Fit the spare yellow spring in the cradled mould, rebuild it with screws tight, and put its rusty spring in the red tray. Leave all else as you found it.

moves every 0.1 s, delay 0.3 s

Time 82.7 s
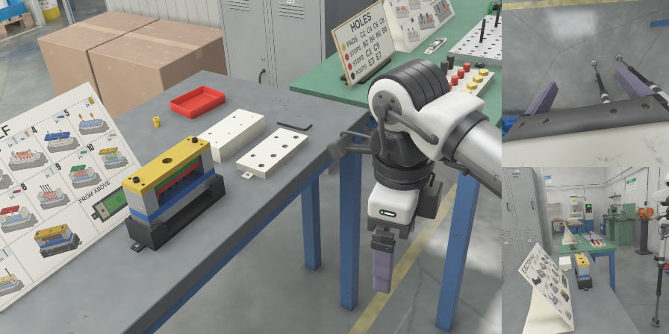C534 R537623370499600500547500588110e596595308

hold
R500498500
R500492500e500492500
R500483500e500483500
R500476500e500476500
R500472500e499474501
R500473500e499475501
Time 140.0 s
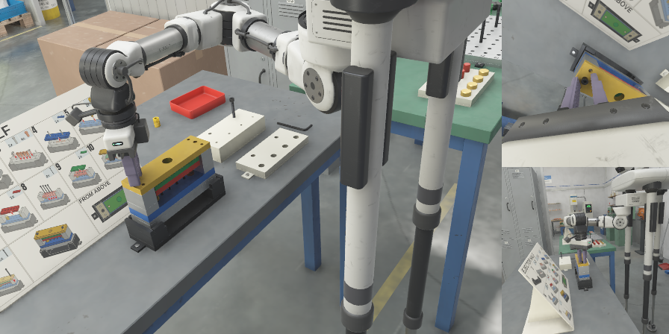C534 R432640449500600500501500600022e481590524

R500500500500564500500
R500500500500564500500
R500499500500564500500
R500499499500564500500e501493500
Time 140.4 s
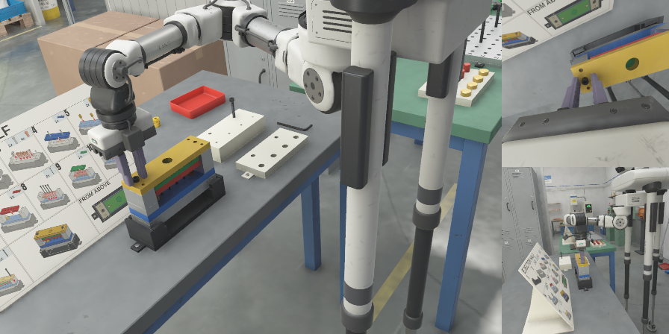C534 R432640449500600500578500562022e481587524

R500500500500564500500
R500501500500564500500
R500500500501564500500
R501500500501564500500
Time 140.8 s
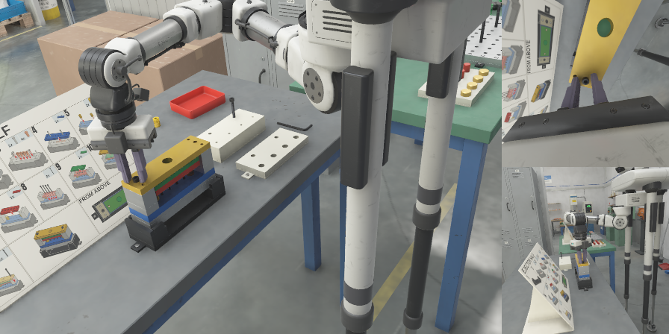C534 R432639449501600500597499478022e482583524

R500500500500564501500
R500500500500564501500e502490499
R500500500500564500500
R500500499500564500500
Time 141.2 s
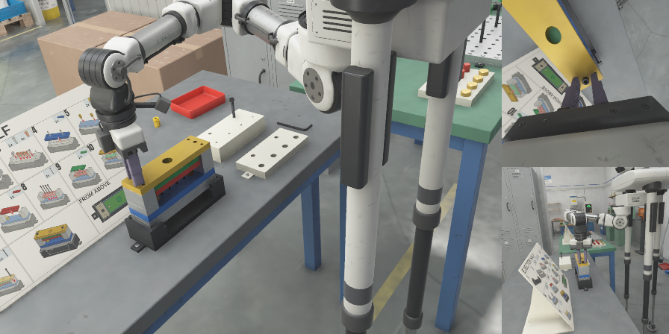C534 R432640449501600500543500410022e482578524

R500500500500564500500
R500500500500564500500
R500500500500563500479
R500499500500559500500e502487496
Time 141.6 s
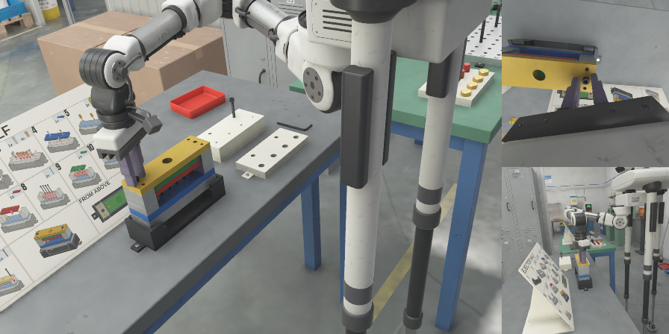C534 R432640449500600500456500410022e483573523

R500500500500552500500
R500500500500533500500
hold
hold
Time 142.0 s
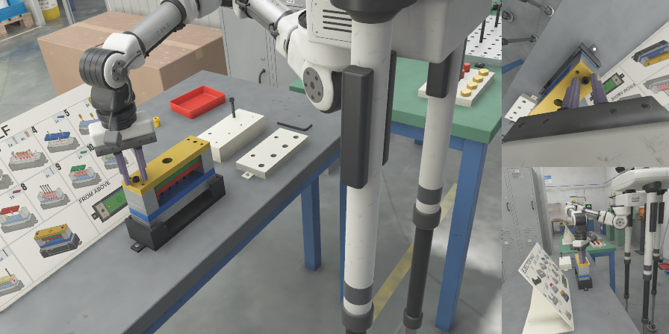C534 R432640449500600500403500475022e484567521

hold
hold
R500500500500500500500
hold
hold
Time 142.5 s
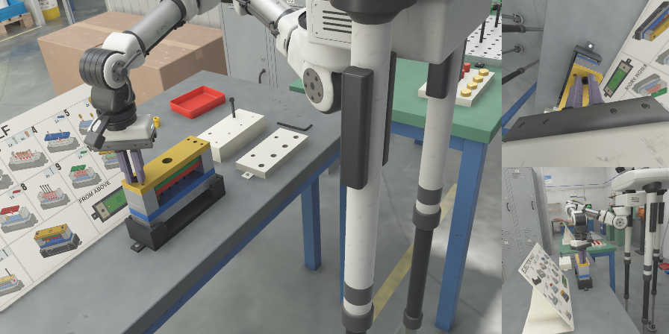C534 R432640449500600500400500504012e484565521

R500500500500480500500
R500499500500458500500
R500499500500444500500
R500499500500439500500
R500499500500437500500e497518504
R500499500500436500500
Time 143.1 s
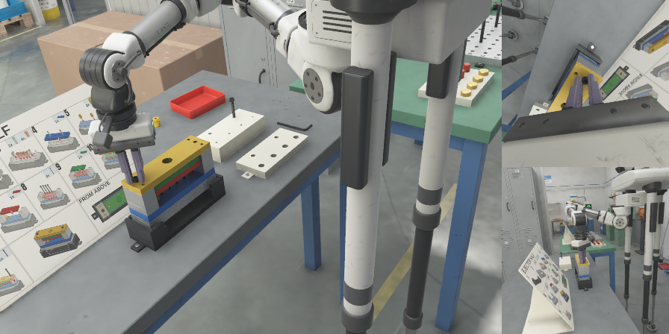C534 R432640449500600500403500477012e484567521

R500499500500436499500
R501499500500436499500
R501500500500436500500
R501500500500436500500
